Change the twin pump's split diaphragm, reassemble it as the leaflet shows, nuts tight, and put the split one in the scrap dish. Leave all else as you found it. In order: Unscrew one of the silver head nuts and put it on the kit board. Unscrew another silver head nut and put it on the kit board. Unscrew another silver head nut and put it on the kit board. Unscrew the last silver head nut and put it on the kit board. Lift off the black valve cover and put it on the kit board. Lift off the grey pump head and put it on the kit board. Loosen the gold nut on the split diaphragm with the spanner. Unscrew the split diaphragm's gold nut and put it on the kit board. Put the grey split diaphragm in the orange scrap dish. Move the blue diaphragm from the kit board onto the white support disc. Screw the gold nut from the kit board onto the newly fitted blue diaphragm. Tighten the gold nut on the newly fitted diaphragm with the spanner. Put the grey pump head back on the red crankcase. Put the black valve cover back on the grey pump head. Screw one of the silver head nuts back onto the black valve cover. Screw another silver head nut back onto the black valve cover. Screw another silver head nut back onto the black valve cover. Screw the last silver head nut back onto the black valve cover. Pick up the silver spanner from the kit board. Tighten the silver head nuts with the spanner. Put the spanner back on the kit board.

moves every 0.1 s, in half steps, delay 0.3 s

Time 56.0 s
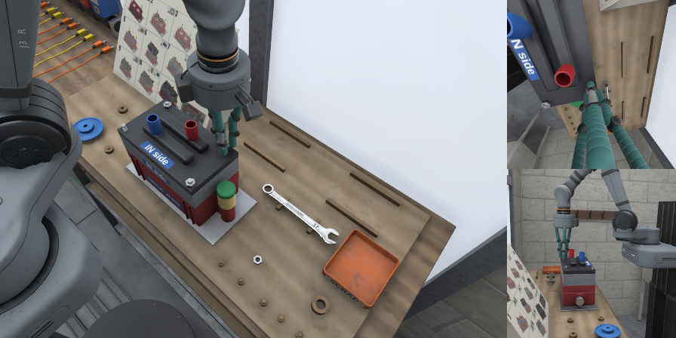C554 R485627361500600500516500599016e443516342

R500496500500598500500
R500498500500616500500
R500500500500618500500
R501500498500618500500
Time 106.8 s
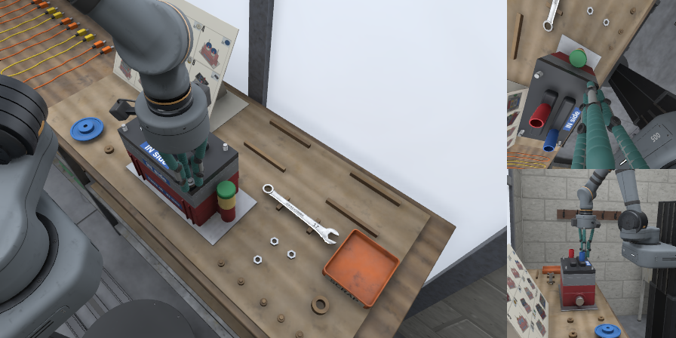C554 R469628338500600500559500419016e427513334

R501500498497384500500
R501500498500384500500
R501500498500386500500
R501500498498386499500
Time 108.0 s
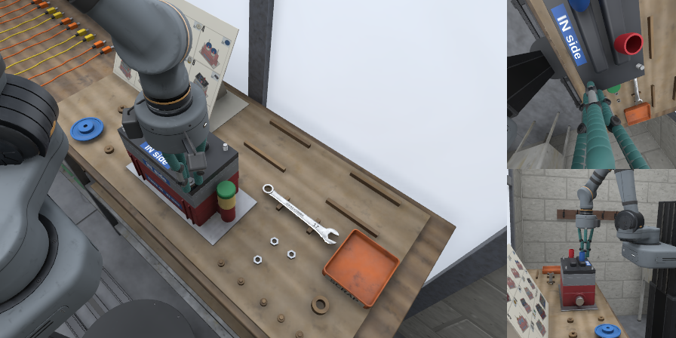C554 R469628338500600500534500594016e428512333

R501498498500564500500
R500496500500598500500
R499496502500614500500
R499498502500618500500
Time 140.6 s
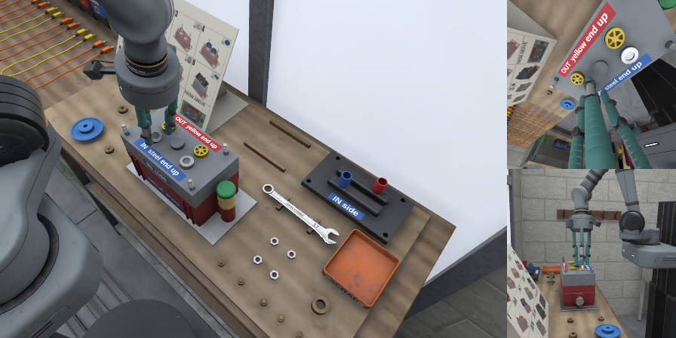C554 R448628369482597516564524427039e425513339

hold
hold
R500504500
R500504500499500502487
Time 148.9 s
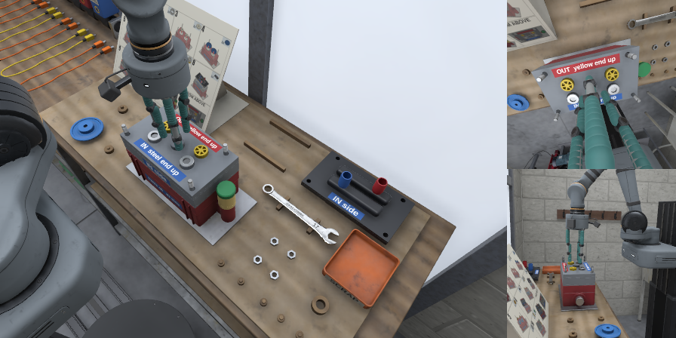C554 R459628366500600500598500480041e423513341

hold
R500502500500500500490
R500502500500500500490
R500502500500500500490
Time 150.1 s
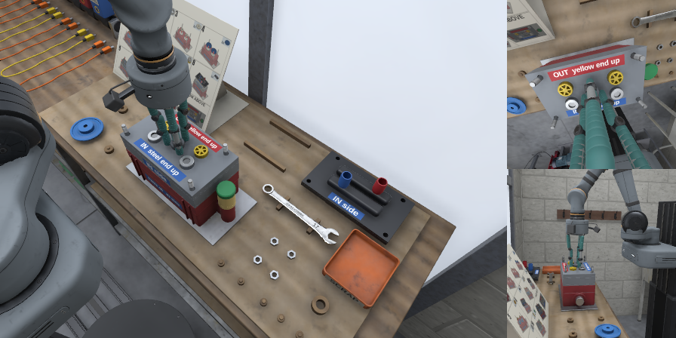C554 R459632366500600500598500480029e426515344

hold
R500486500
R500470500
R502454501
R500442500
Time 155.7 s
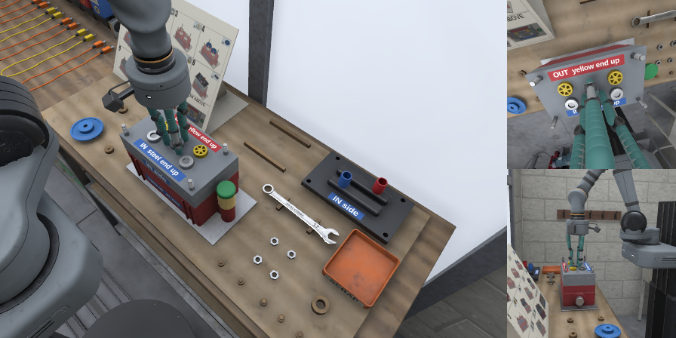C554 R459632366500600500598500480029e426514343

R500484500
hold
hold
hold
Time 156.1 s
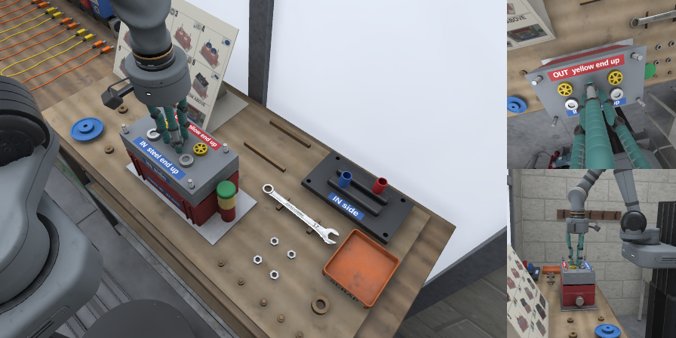C554 R459631366500600500598500480029e426514342

hold
R500490500
R500486500
R501482498
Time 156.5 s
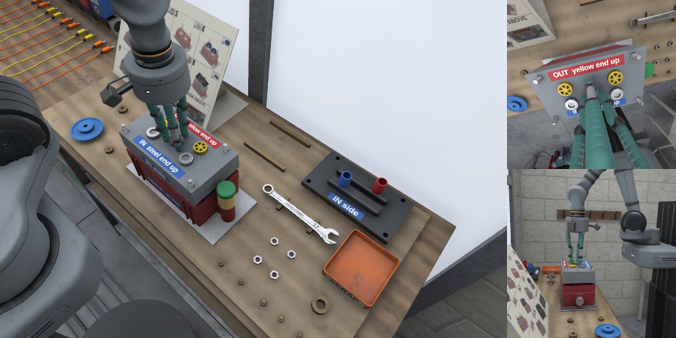C554 R459630366500600500598500480029e425514342

R501480498
R500480500
R500482500
R500482500
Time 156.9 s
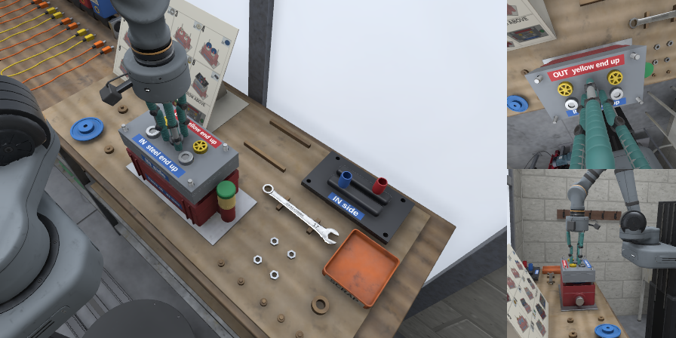C554 R459628366500600500598500480029e424513341

R500482500
R500482500
R498480499
R498480499
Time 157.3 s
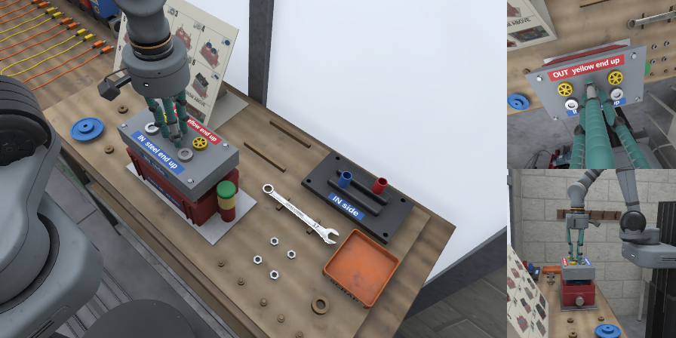C554 R459626366500600500598500480029e423513340

R498482499
R500482500
R500482500
R500482500
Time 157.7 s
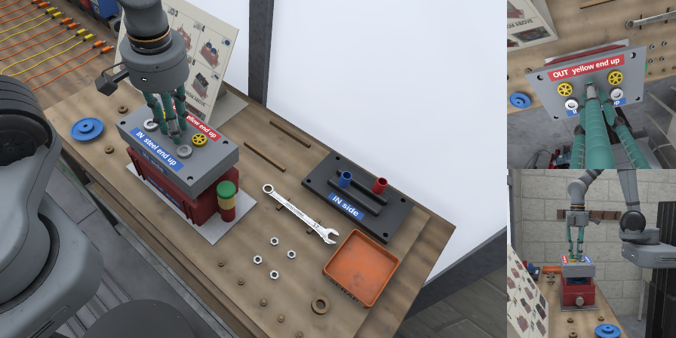C554 R459623366500600500598500480029e421512339

R498482499
R498480499
R498480499
R501482498
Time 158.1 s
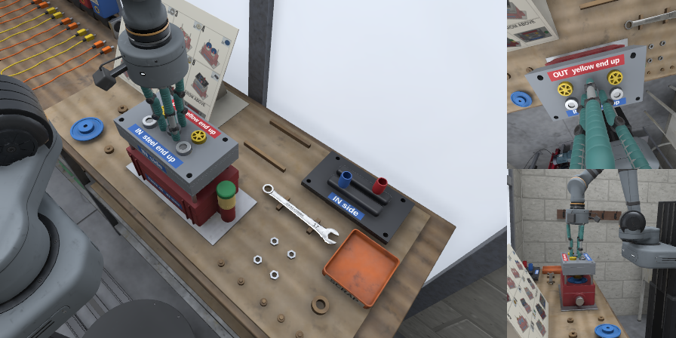C554 R459621366500600500598500480029e420512338

R500482500
R500482500
R498482499
R500480497
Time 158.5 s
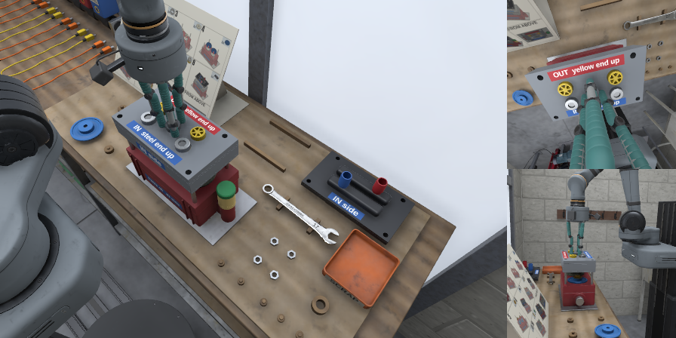C554 R459618366500600500598500480029e419512337

R500480497
R498482499
R500482500
R500480500
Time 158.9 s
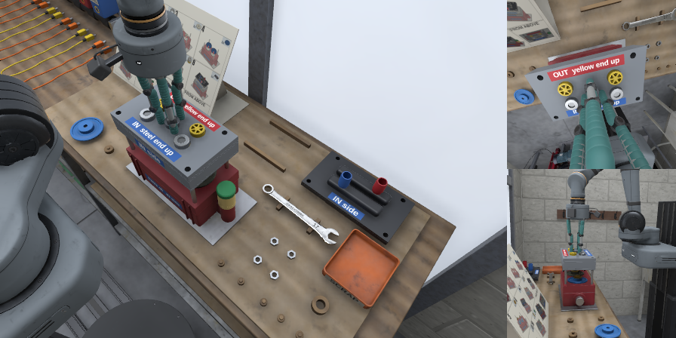C554 R459616366500600500598500480029e417512336

R500480500
R498482499
R498482499
R498482499
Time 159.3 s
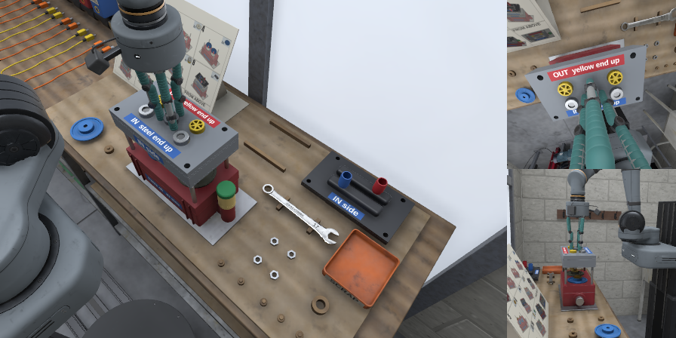C554 R459613366500600500598500480029e417512335

R498482499
R498484499
hold
hold
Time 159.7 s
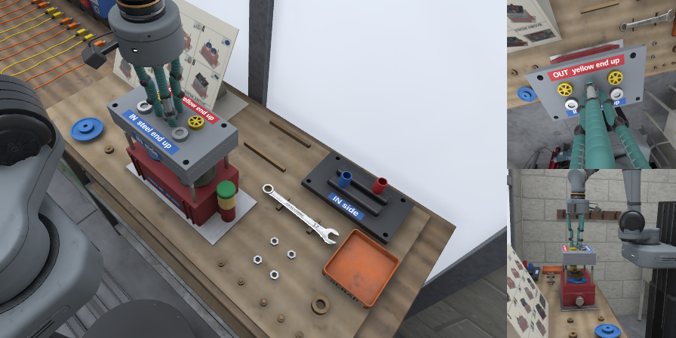C554 R459611366500600500598500480029e416511334

hold
R506474502
R513454506
R528442517
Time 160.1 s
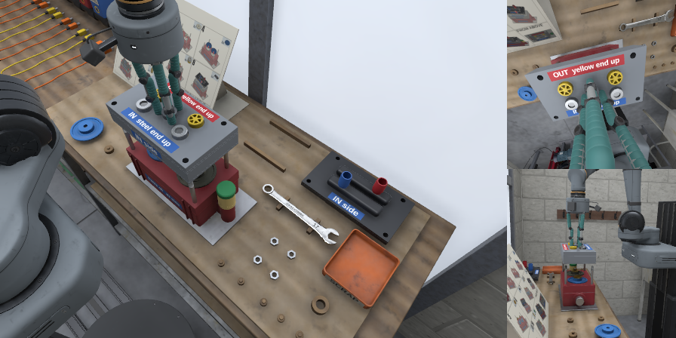C554 R459610366500600500598500480029e415511334

R540444524
R552448532
R555454535
R556462536
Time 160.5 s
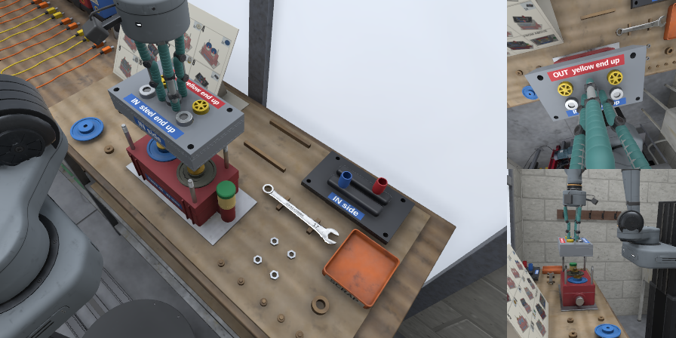C554 R463601368500600499598500480029e417511334

R558468537
R562474539
R563480540
R565492538
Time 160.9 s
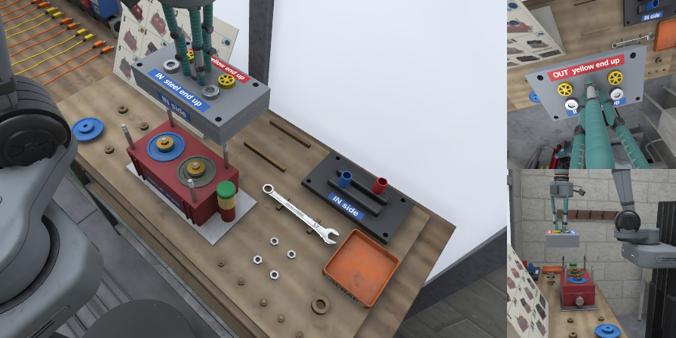C554 R476593376499600499598501480029e428513340

R562500539
R559510536
R556520536
R552532532
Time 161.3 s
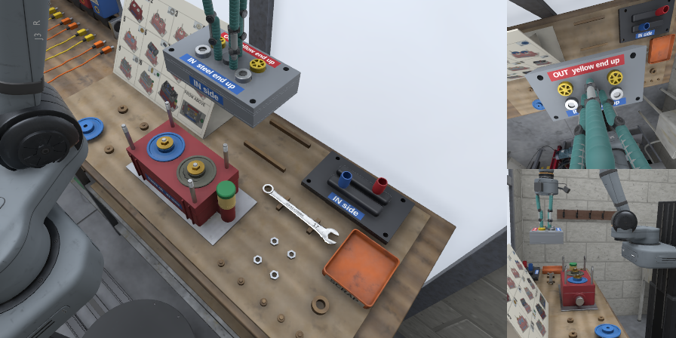C554 R490592385499600499598501480029e442516347

R546540530
R541546526
R534552522
R528556517e523536525
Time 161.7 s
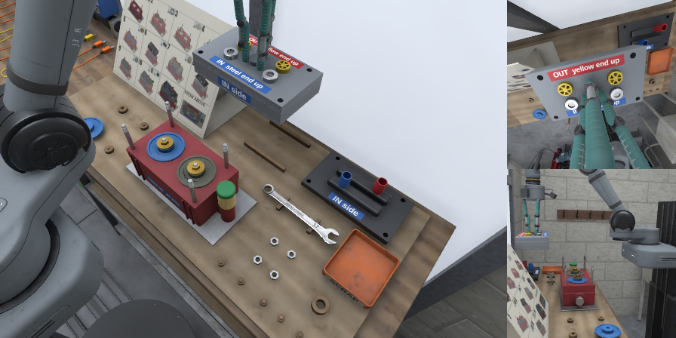C554 R502599393499600499598501480029e455523355

R522558514e519536524
R518562513e518530519
R515562510
R512564505
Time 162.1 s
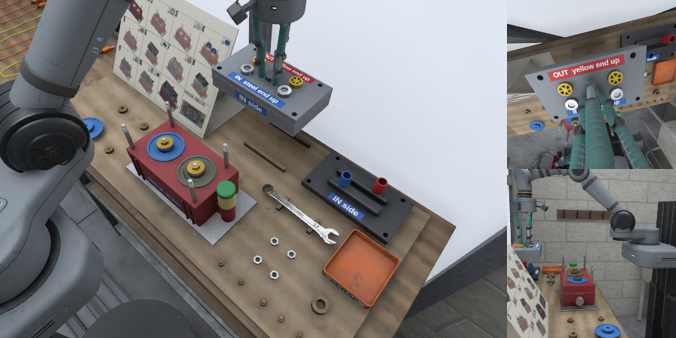C554 R510613397499600500598501480029e463531361

R510564504
R506564502
R503562503
R500560500
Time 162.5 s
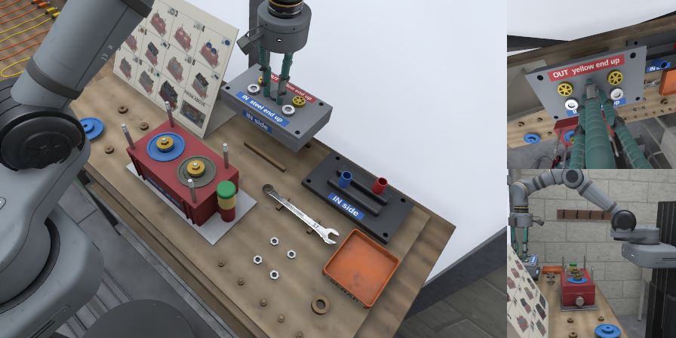C554 R513630400500600500598500480029e467538365

R500556500
R498542499
R498526499
R500514497
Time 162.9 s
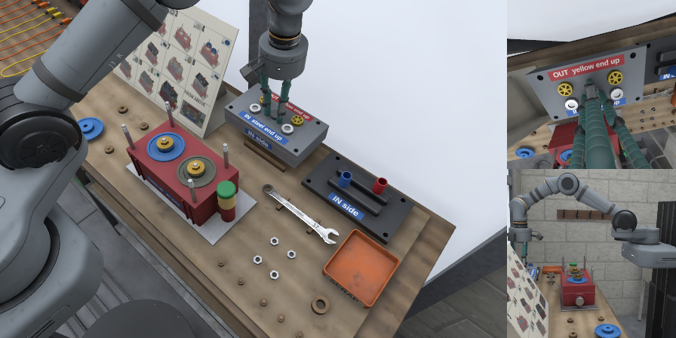C554 R514646400500600500598500480029e470545368

R498510496
R498502499
hold
hold
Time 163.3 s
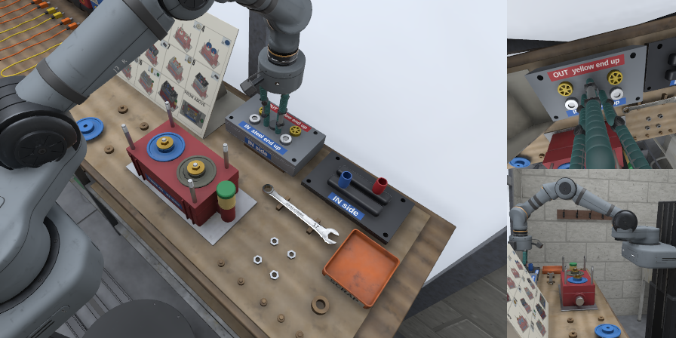C554 R514654400500600500598500480029e472550369

R498502499500500500514
R498498499
R498496499
hold
hold
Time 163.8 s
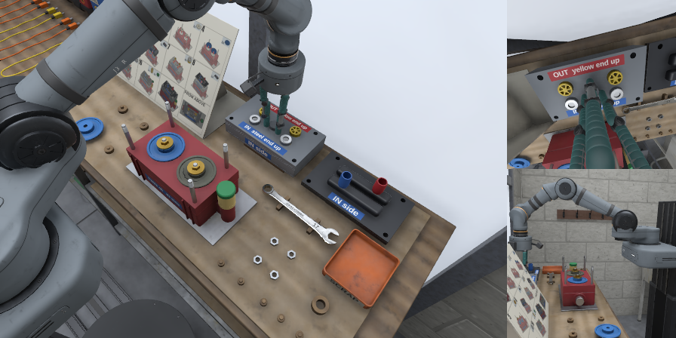C554 R514654400500600500598500480029e473551370

hold
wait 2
R500482500
R500464497500504500500
R503458484500526500500
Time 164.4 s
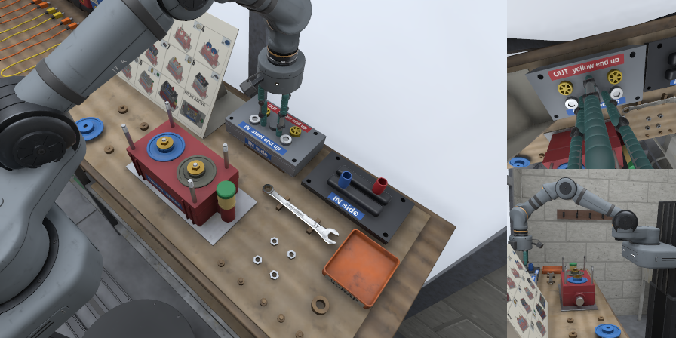C554 R514653400500600500598500480043e472550369

R508464467500554500500
R515478438500580500500
R519488412500596500500e497482455
R523498398502600501500e502488446
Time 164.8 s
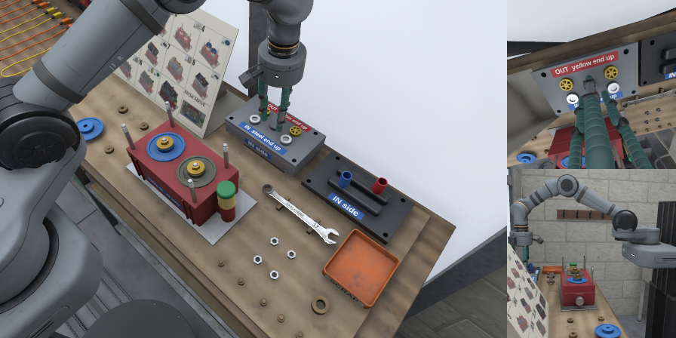C554 R514647399500600500596500472043e471547368

R523508395502596501500e508494446
R523516395499592502500
R523522395499592502500
R523528398499592502500
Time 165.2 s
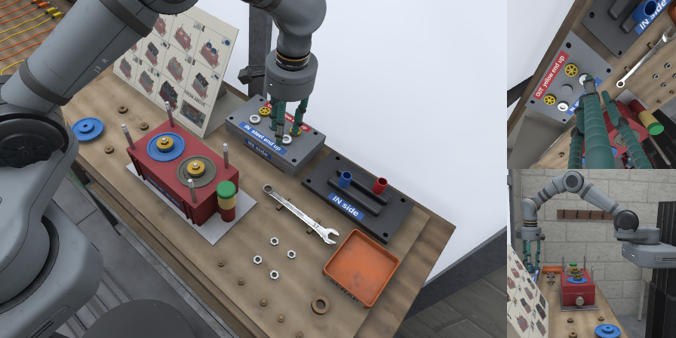C554 R518644381501600501557500418043e471542358

R522534402500592500500
R520540417500592500500
R514544435500586500500
R510540461498556499500
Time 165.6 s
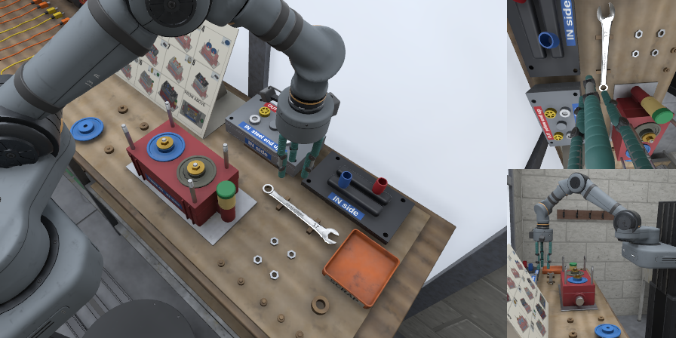C554 R523648358500600501490501401043e474543346

R505532486498522499500
R500518497
hold
hold
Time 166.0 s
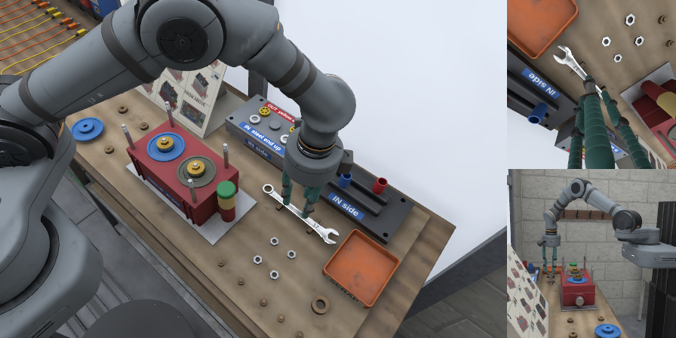C554 R526658344500600501436501423043e479548338

hold
hold
hold
hold
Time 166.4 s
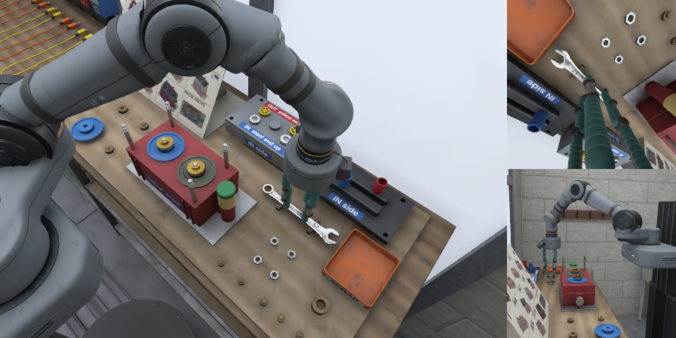C554 R526660343500600500434501425043e480549338

R497516500
R496534502e503526503
R497536500
R497528500
R498516499500500500500
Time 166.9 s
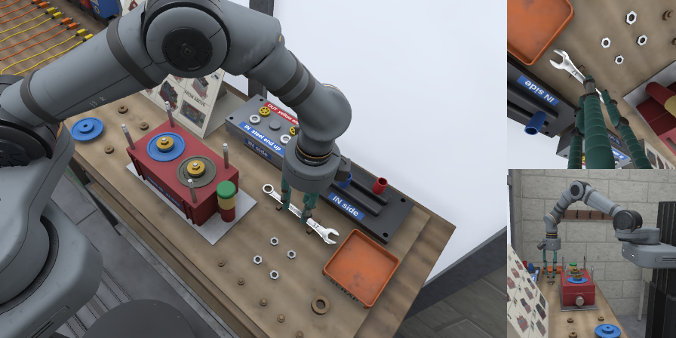C554 R526662343500600500434500425043e480550339

hold
hold
R500500500500500500460
R500500500500500500460
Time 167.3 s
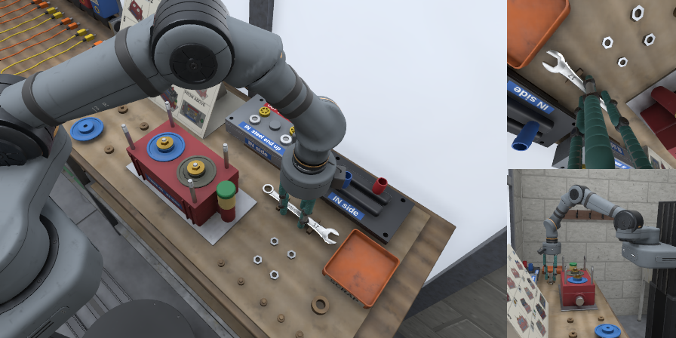C554 R525668343500600500434500425043e481554339

R500500500500500500460
R500500500500500500461
hold
hold
hold
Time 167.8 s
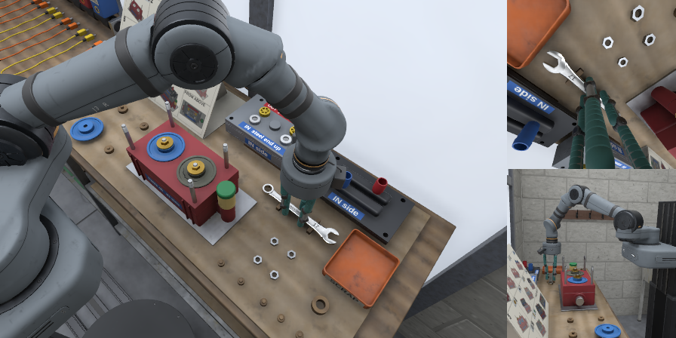C554 R525668343500600500434500425032e481554339

hold
hold
hold
R500480500
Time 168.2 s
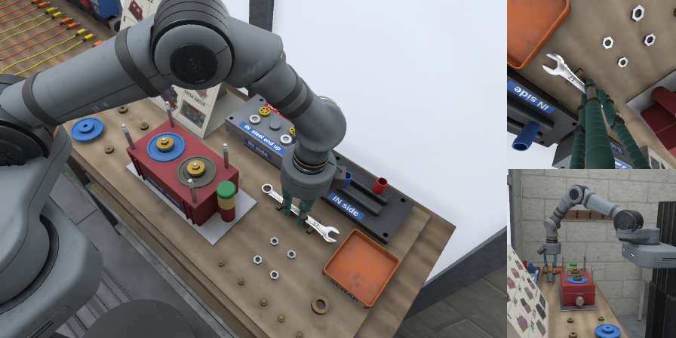C554 R525668343500600500434500425028e481554339

R500458500
R500434500500498500500
R497414503499494502500
R492402506499484502500
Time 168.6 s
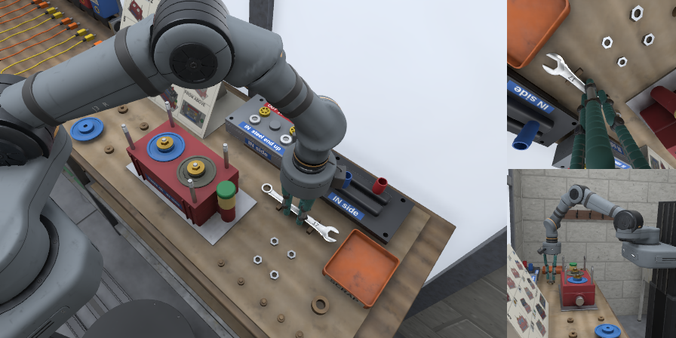C554 R525666343500600500434500425027e480553339

R487400512500472500500
R480402517500464500500
R473406524499456502500
R465414533499450502500
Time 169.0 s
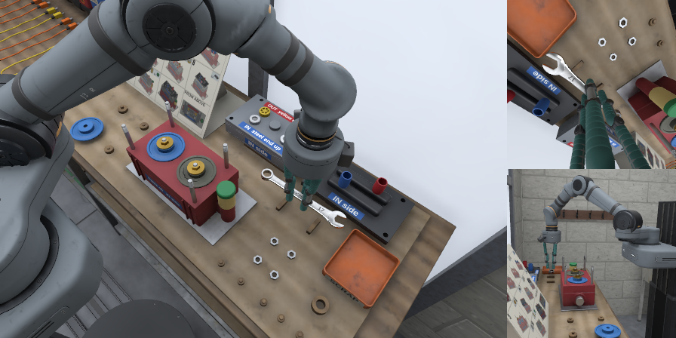C554 R525649344500600500439500421027e475542339

R454420543499442502500
R444436552499436502500
R437454559499430502500
R431476567499424502500
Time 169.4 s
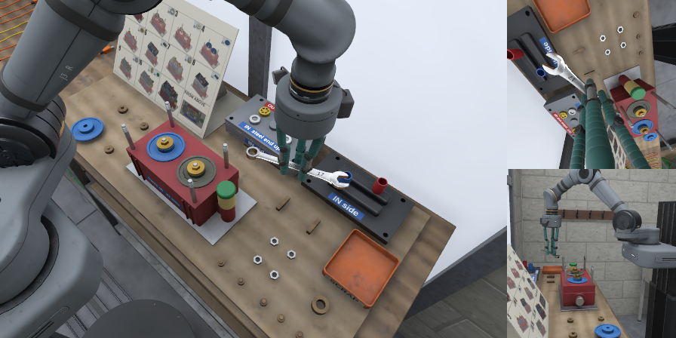C554 R519628349501600500467500406027e465530340

R426496568499418502500
R430522564499418502500e456502528
R438544558502422501500
R453558544502432501500
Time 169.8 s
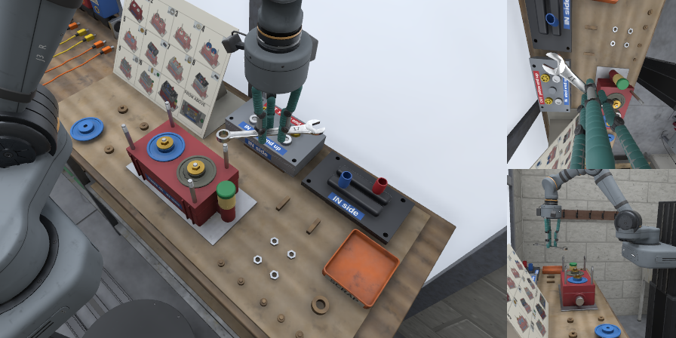C554 R506617362501600500519500402027e453523344

R471562527500448500500
R487552512500472500500
R496536505
R500516500
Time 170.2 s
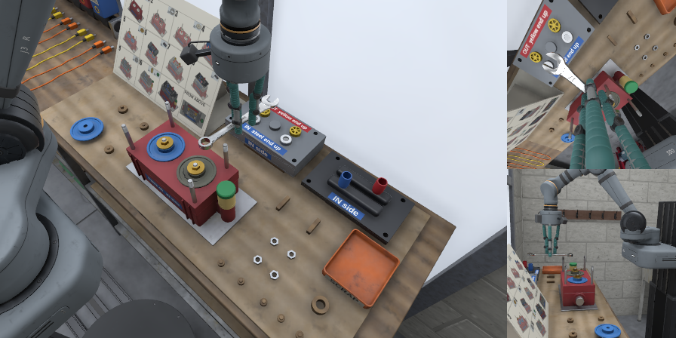C554 R493626374500600500571500429027e446525351

hold
hold
hold
hold
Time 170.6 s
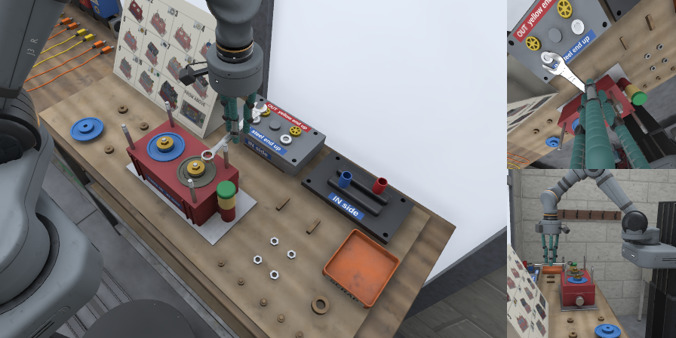C554 R491635376500600500579500439027e447527353

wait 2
R498482499
R496464499
R488450495500504500500
R482446490500508500500
R478460489502510501500
